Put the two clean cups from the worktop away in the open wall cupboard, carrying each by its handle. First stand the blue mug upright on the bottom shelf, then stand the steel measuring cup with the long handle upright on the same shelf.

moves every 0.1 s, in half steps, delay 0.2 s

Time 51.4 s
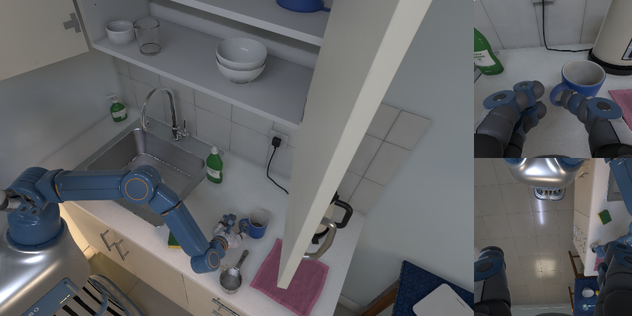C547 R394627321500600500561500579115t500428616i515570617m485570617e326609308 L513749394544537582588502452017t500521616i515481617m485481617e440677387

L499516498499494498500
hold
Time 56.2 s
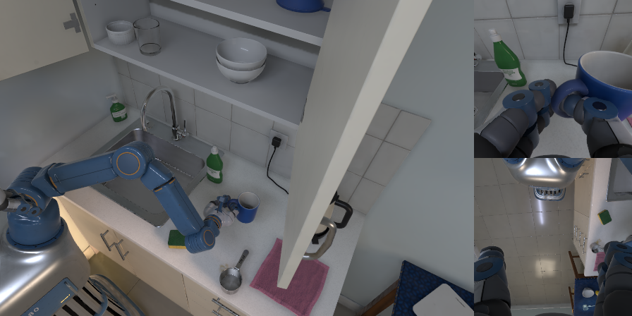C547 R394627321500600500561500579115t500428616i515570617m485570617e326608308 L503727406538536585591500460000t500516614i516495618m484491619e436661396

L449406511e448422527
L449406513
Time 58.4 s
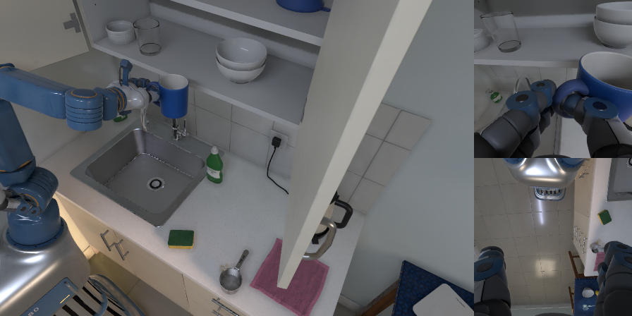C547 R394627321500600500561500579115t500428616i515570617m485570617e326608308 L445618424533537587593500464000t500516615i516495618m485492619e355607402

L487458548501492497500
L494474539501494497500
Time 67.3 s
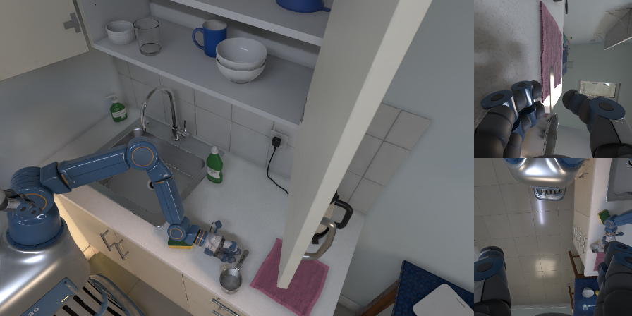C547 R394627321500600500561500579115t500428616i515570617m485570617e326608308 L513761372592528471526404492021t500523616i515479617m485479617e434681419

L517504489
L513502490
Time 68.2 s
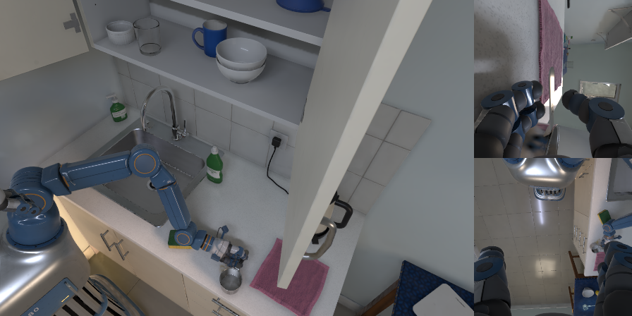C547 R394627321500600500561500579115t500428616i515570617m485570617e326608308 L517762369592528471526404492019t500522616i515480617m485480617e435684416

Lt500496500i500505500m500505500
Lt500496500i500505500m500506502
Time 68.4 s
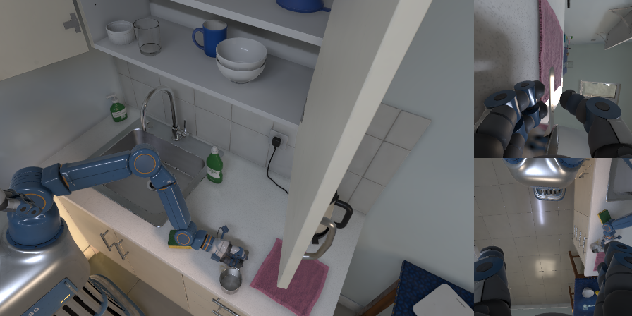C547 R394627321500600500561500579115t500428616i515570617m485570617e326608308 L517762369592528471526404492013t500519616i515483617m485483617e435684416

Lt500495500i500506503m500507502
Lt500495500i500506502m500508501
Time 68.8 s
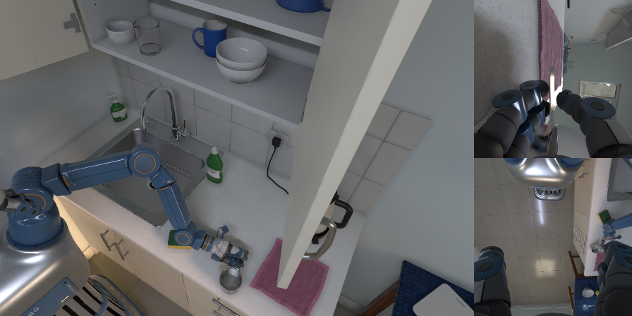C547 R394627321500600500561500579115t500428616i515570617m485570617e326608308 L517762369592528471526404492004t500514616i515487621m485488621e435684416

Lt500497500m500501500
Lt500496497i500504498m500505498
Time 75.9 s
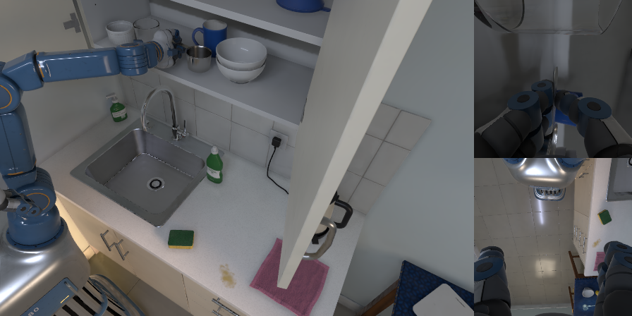C547 R394627321500600500561500579115t500428616i515570617m485570617e326608308 L460615477538525589507403524000t500512615i516494619m485492620e367607401

Lt500502499i500498501m500499496
Lt500502499i500497501m500497497
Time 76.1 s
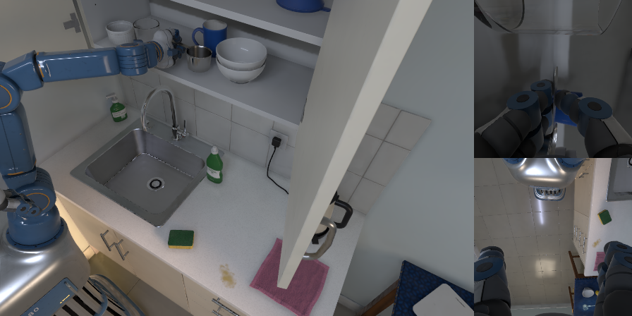C547 R394627321500600500561500579115t500428616i515570617m485570617e326608308 L459615477538525589507403524000t500514616i516493619m485491620e367607401

Lt500506500i500492498m500492498
Lt500510500i500487499m500487500
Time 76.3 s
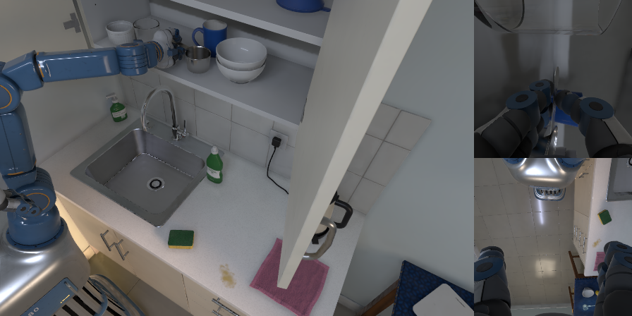C547 R394627321500600500561500579115t500428616i515570617m485570617e326608308 L460615477538525589507403524000t500514616i516492620m485491618e367607401

Lt500508501i500488498m500488500
Lt500504500i500491498m500493500
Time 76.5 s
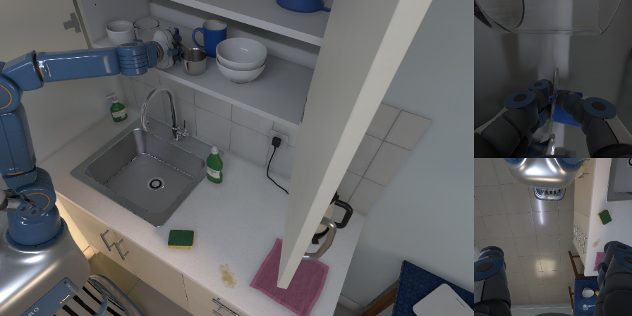C547 R394627321500600500561500579115t500428616i515570617m485570617e326608308 L459615477538525589507403524005t500517615i516491619m485488617e367607401

Li500494499
Lt500499500
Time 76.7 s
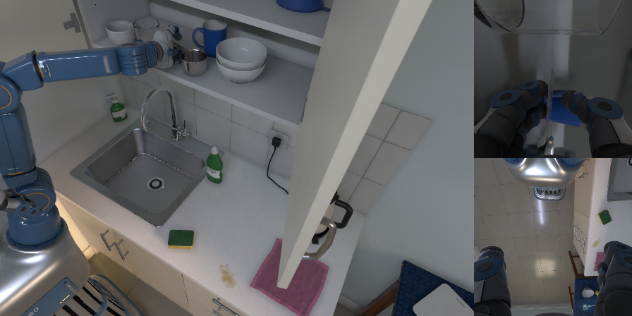C547 R394627321500600500561500579115t500428616i515570617m485570617e326608308 L459615477538525589507403524017t500522616i516484618m485481617e367607401

L497500497
L489496487
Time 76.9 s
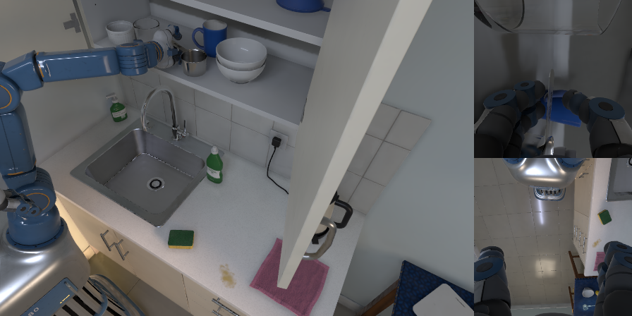C547 R394627321500600500561500579115t500428616i515570617m485570617e326608308 L459615477538525589507403524020t500523616i516481617m485479617e367607401

L481490473t500503500i500496500m500497500
L473488459t500509500i500490500m500491500e469492471
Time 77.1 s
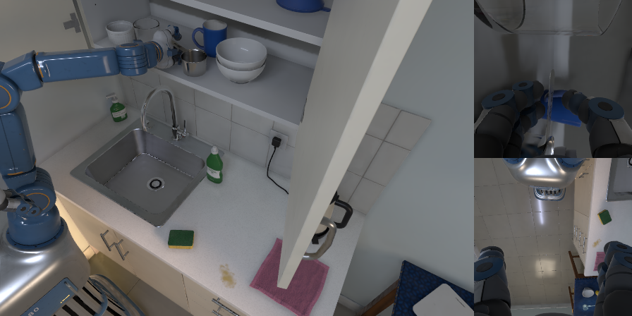C547 R394627321500600500561500579115t500428616i515570617m485570617e326608308 L459615477538525589507403524020t500522616i516480617m485479617e367607401

L468490450t500512500i500488500m500488500
L458490437
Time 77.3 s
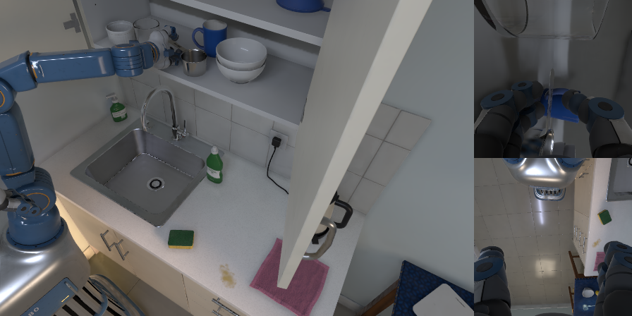C547 R394627321500600500561500579115t500428616i515570617m485570617e326608308 L457614473538525589507403524022t500523616i516478617m485478617e364606400

L451492425
L450492423
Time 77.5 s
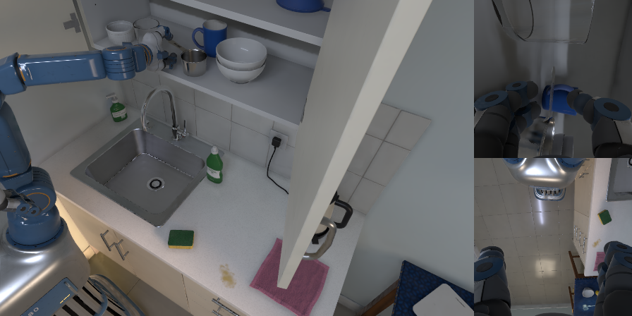C547 R394627321500600500561500579115t500428616i515570617m485570617e326608308 L453613467538525589507403524036t500530616i516472617m485472617e360605396

L455492429
L466494447
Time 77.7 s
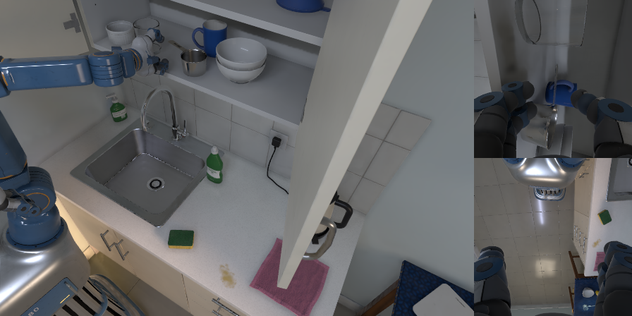C547 R394627321500600500561500579115t500428616i515570617m485570617e326608308 L447612459538525589506403524042t500533616i516468617m485468617e354605392

L479498468
L492500486
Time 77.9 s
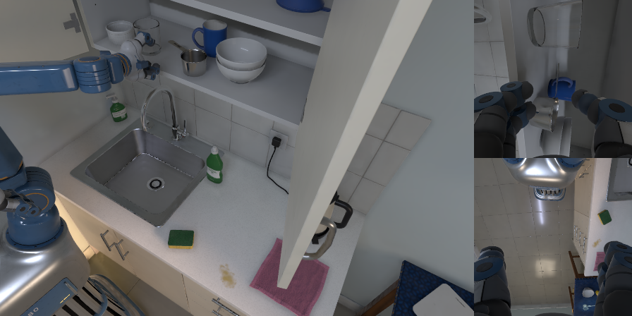C547 R394627321500600500561500579115t500428616i515570617m485570617e326608308 L443611451538525589506403524044t500534616i516468617m485467617e348605389

L499500496
hold
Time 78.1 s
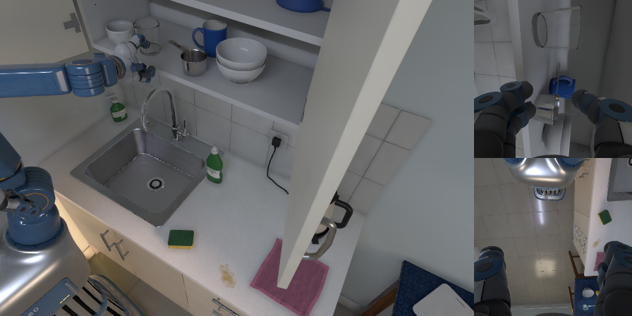C547 R394627321500600500561500579115t500428616i515570617m485570617e326608308 L441611448538525589507403524044t500534616i516467617m485467617e345606387

hold
hold
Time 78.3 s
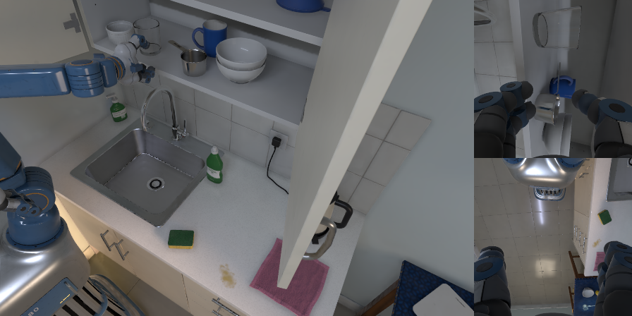C547 R394627321500600500561500579115t500428616i515570617m485570617e326608308 L441611448538525589507403524044t500534616i516467617m485467617e344606387

hold
hold
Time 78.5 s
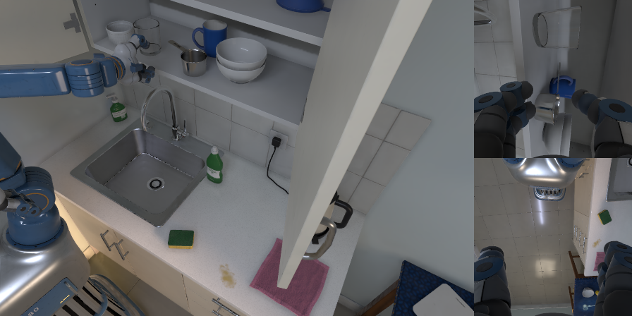C547 R394627321500600500561500579115t500428616i515570617m485570617e326608308 L441611448538525589507403524044t500534616i516467617m485467617e344606387

hold
hold
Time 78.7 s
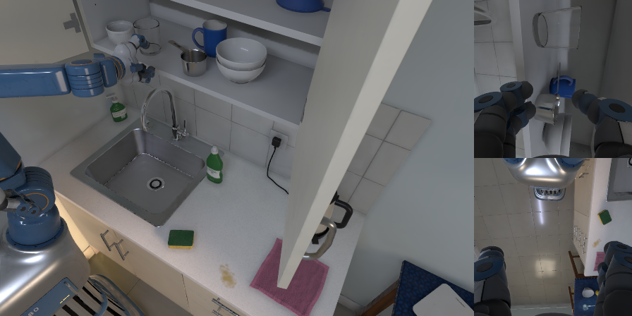C547 R394627321500600500561500579115t500428616i515570617m485570617e326608308 L441611448538525589507403524044t500534616i516467617m485467617e344606387

hold
hold
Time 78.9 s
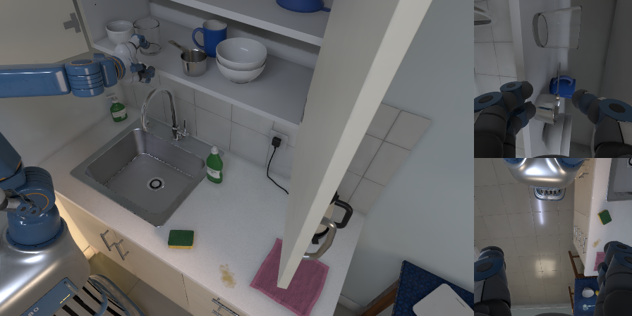C547 R394627321500600500561500579115t500428616i515570617m485570617e326608308 L441611448538525589507403524044t500534616i516467617m485467617e344606387

done
